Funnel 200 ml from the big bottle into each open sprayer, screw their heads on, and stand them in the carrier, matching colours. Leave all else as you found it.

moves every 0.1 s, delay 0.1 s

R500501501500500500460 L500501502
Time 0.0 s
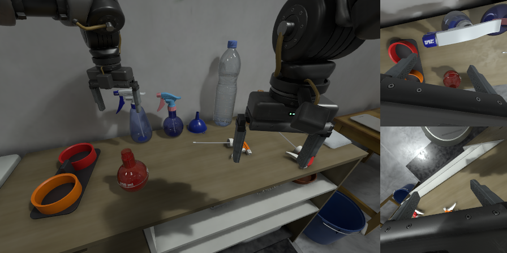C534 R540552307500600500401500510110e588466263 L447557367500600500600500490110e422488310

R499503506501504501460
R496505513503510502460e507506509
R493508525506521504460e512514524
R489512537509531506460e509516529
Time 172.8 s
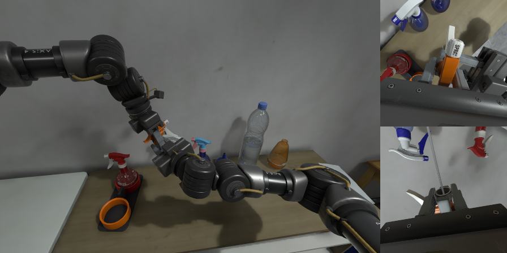C534 R475583358442518579425525439032e584586317 L477584356530595502564482425032e405513322

hold
R500501502499500500512
hold
hold
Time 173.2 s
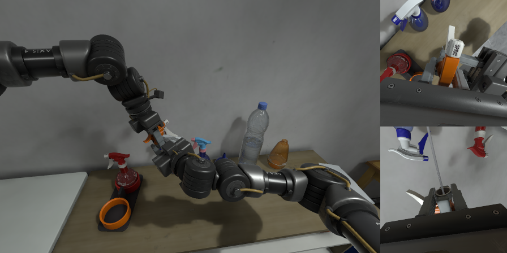C534 R475583358442518579425525439039e584586317 L478584356530595502564482425032e405513322

R500502502500500500500
R502501498
R506499493
R513498485
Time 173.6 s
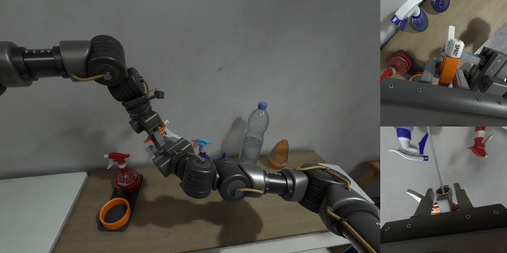C534 R477583356442518579425525439044e585586316 L478584356530595502564482425032e405513322

R521498477e518498497
R530502474e526499494 L503499498500500501500
R539508477 L507495493500501503500
R549517486 L515490483500502505500
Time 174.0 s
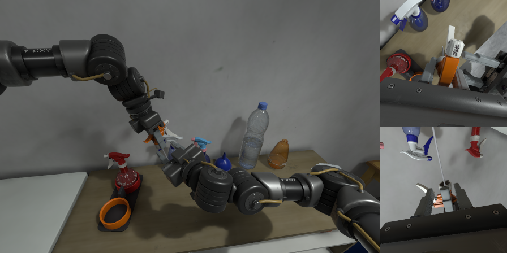C534 R487583347442518579425525439044e595587313 L479583354529596503564483425032e406512322

R558525496500500499500e554523466 L523484473500504509500
R564529505503501496540e560515461 L530478465500505511500
R567531509506501490540 L533475461499505513500e547458486
R566532512510502480540 L532475460499505513500e551455479
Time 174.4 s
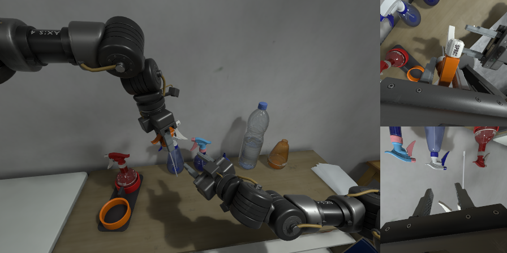C534 R510594347443519580426532440062e618592299 L489575341516599501561492421032e420501320

R564530515515504469540 L531476462499505512500e551459477
R561529516518504460529 L526480468499504510500e543468478
R559529518519504453500 L519486478499503507500e532474478
R559528521517503449500 L511492488499502504500e519481482
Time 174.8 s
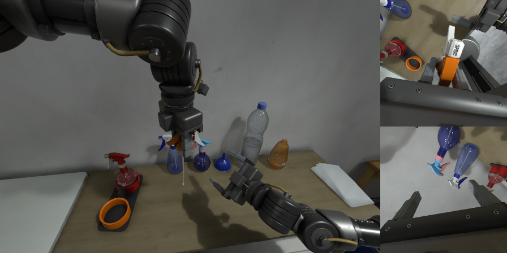C534 R535605352459525588452576456106e632593286 L499566328501600500557500418032e438487312

R559528522515503448500 L504497496e507489490
R560527524512502447500
R560528525509501447500
R562527527506500446500
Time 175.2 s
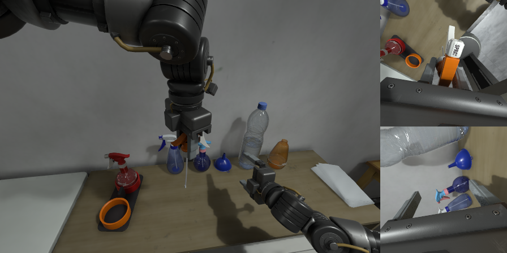C534 R563617361484531594524593473106e638593279 L500565326500600500556500417032e440485309

R563528527503500446500
R564527529500500445500e508487499
R564527531497499446500e506484504
R562525533494498448500e503483508
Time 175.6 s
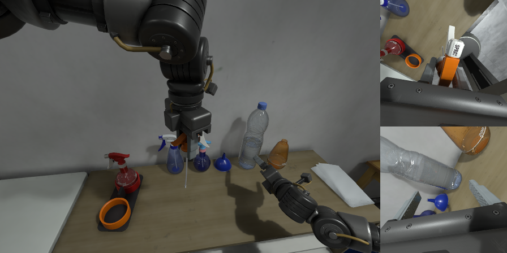C534 R588628373508535593581552473106e641588278 L500565326500600500556500417032e440485309

R560524533492498451500
R551520529492499460500
R538515523493500470500
R521509515495500482500
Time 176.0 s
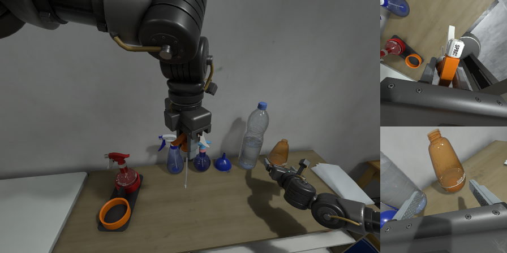C534 R605634382524536590596506472106e639584282 L500565326500600500556500417032e440485309

R509505507
hold
hold
R499501501
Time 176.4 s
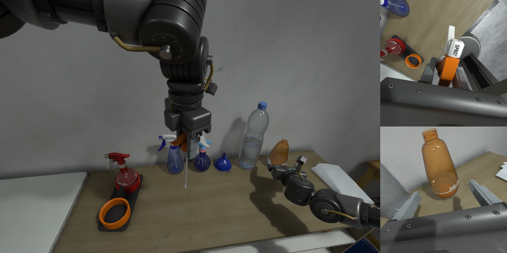C534 R608635384526536590596499472106e639584283 L500565326500600500556500417032e440485309

hold
hold
hold
R499501501 L500501502
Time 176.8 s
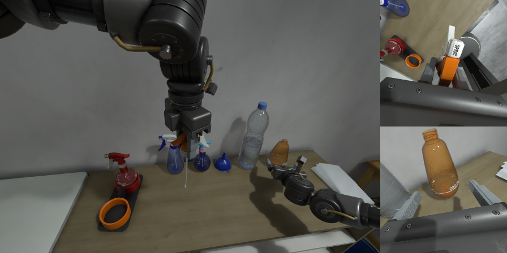C534 R608635383526536590596499472106e639584283 L500565326500600500556500417032e440485309

hold
hold
hold
R501504508
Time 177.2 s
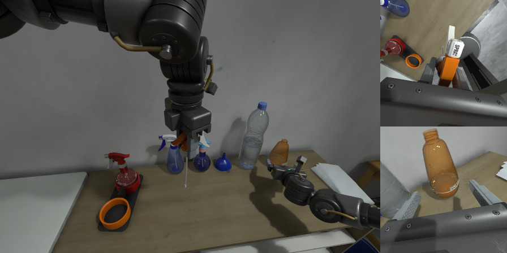C534 R607635383526536590596499472106e639584283 L500565327500600500556500417032e440485309

R503508516
R506512526
R509515532
R509515533
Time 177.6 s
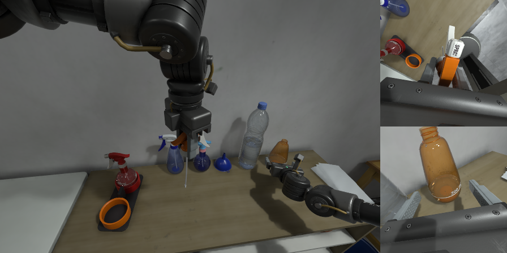C534 R610638392526536590596499472106e635586287 L500565327500600500556500417032e440485309

R508513528
R505509519500500501500
R503506511
R501504505
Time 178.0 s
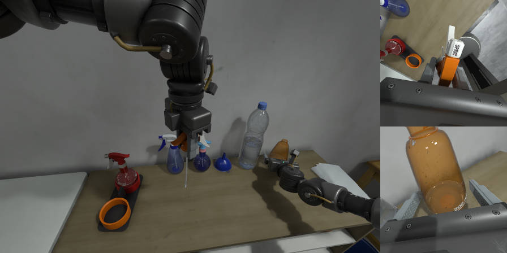C534 R612642400526536590596500472106e630588291 L500565327500600500556500417032e440485309

R500502503500500500465
hold
hold
hold
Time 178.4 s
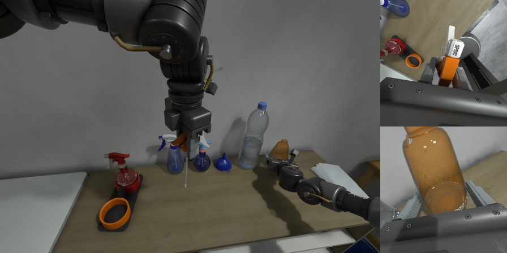C534 R612642400526536590596500472080e630588291 L500565327500600500556500417032e440485309

hold
hold
R500501501
R500497500500499500500
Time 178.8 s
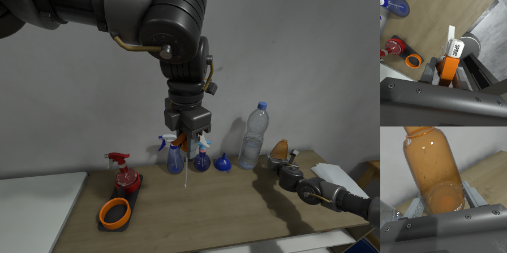C534 R612642400526536590596500472075e630588291 L500565327500600500556500417032e440485309

R499493498
R496486489499495500500
R490482476498490500500
R482481461498483500500e537474468
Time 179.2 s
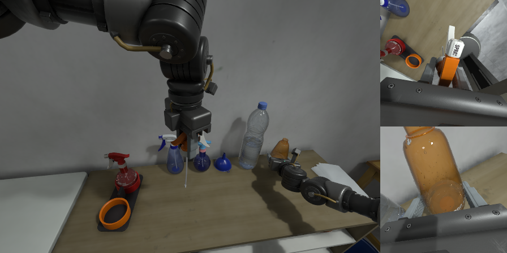C534 R609636393518538591598500481075e636584287 L500565326500600500556500417032e440485309

R472484450498477500500
R462488445497474500500
R452490444498473500500
R445493448499473500500
